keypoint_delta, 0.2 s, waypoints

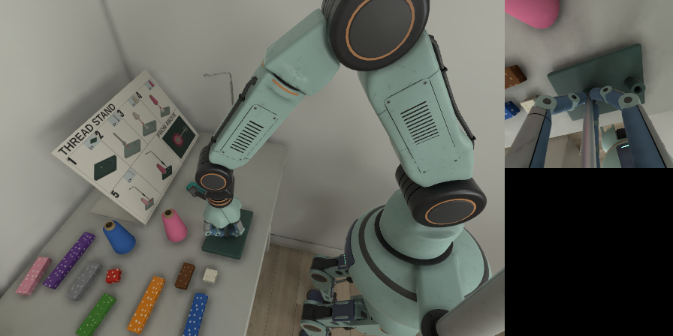R -76 626 348, 0 100 0, 88 0 47, 13, tips 0 -13 144, 15 2 144, -8 13 145. Base. Camera 668, 0 73 68, 100 1 0

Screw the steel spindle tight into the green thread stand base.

R499510500491500495513500506t500490503i505507502m490499502 B500500500
